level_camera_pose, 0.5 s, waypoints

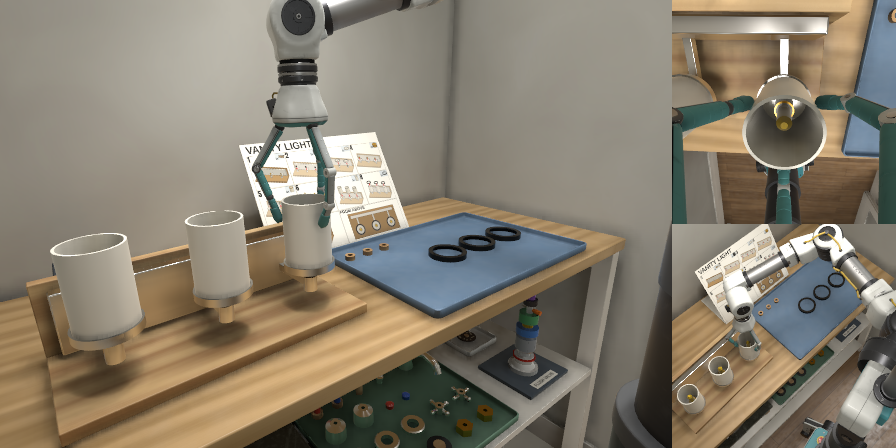R -56 185 650, 0 100 0, 99 0 14, 76, tips 0 -43 199, 38 23 200, -40 23 200. Base. Camera 369, -1 30 95, 100 3 0
R486546412500600500599500514076t500500500i500500500m500500500 B500500500

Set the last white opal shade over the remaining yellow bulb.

R486541413500600500599500514097t500487500i510505499m490506499
